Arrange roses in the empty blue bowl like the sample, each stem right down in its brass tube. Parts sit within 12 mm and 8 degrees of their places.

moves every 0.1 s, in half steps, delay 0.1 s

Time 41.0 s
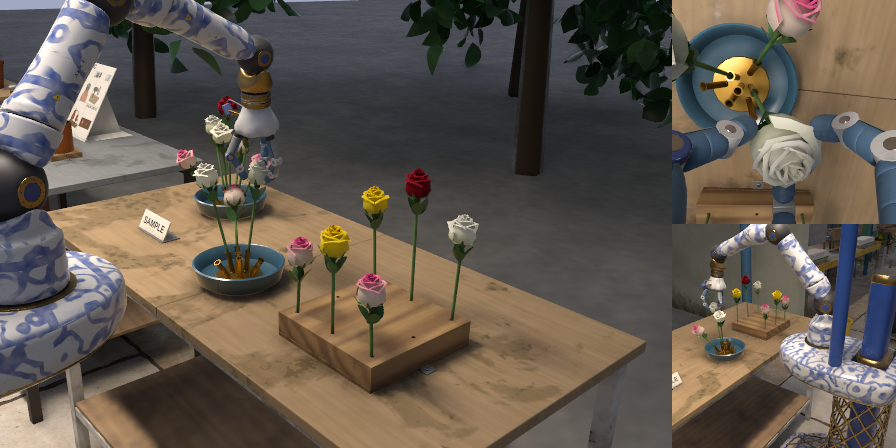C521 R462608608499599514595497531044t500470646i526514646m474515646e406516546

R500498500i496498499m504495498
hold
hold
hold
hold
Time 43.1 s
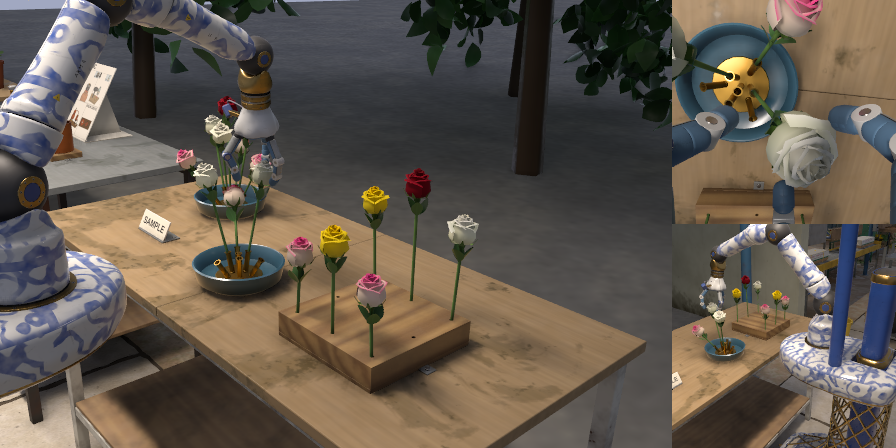C521 R462608608499599514595497531073t500455647i539522647m461522647e406516546

R503474497
R506452494
R512436487501502499500
R530438471503502497500
R553448453504504496500
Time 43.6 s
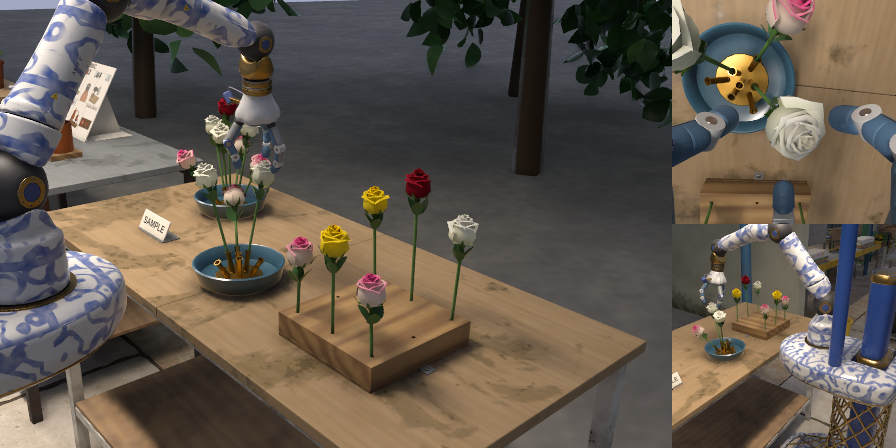C521 R463599607499599514595496531073t500455647i539522647m461522647e405514544

R571464440504504493500
R579474434507506490500
R580482430508506491500
R582486429508506491500
R583486427508506488500
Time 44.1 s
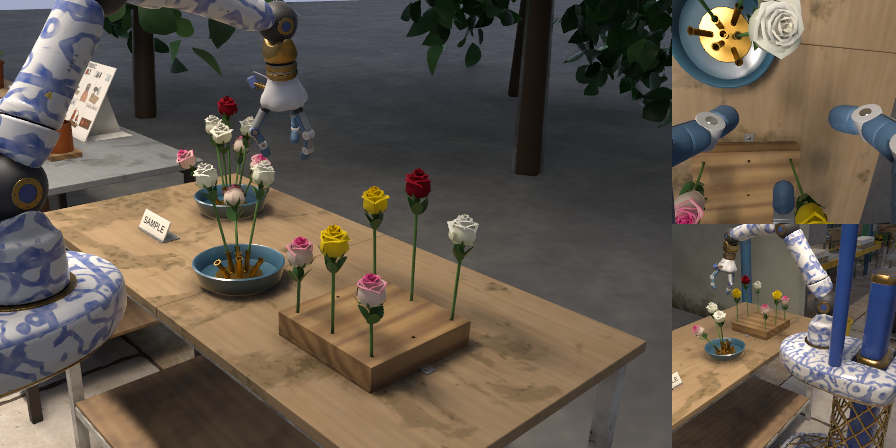C521 R481590592506598520596488526073t500455647i539522647m461522647e409511536

R584486428508506488500
R582486429508506488500
R584488428510508487500
R582486429511508486500
R580486427512508484500
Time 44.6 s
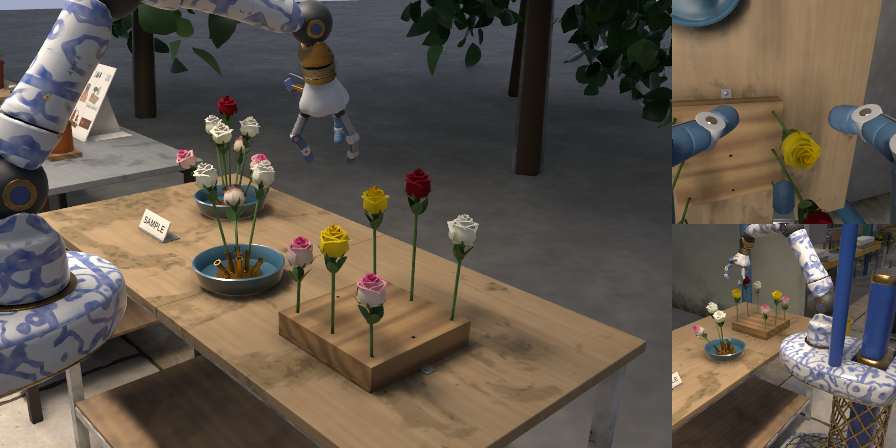C521 R503587573517595527595477520073t500455647i539522647m461522647e416511529

R580484427514510483500
R579484426514512483500
R573486429514510483500
R566488436514510483500
R550492456510508487500
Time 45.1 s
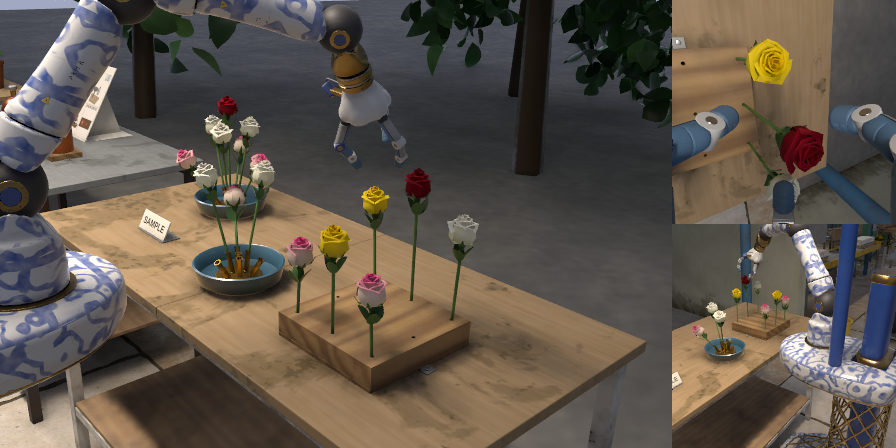C521 R524583554532588536592463508073t500455647i539522647m461522647e424513520

R533498476505504491500
R517502491
hold
hold
hold
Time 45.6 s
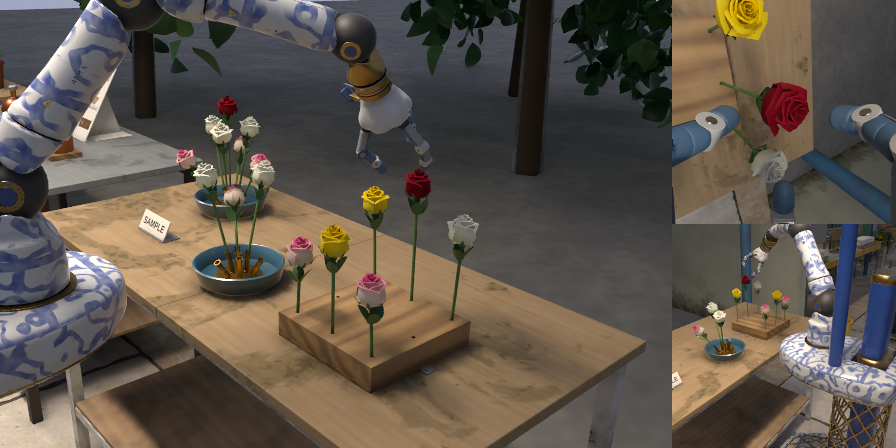C521 R532582548539583539590456503073t500455647i539522647m461522647e427514517

hold
hold
R503508506
R507520510
R516536518
R522548523
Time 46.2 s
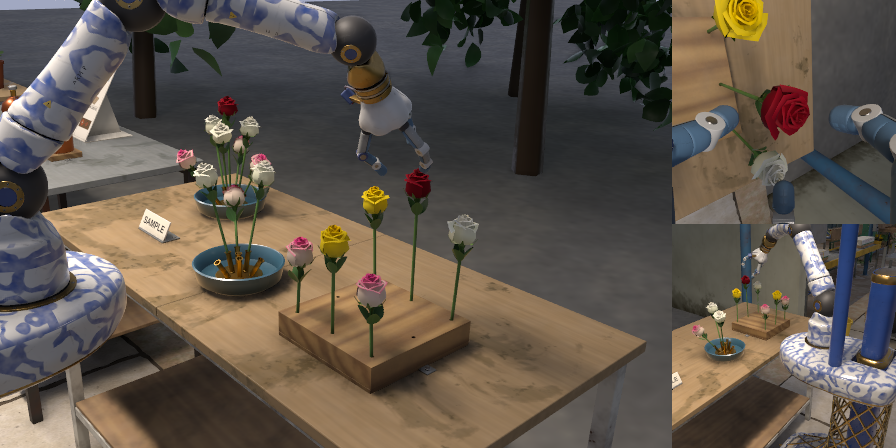C521 R533584549539583539590456503073t500455647i539522647m461522647e428515518

R522552526
R519548524t500503500i497499500m503499500
R515534517i496498499m504498499
R512520511t500506499i493496499m507496499
R506510506t500501500i499499500m501499500
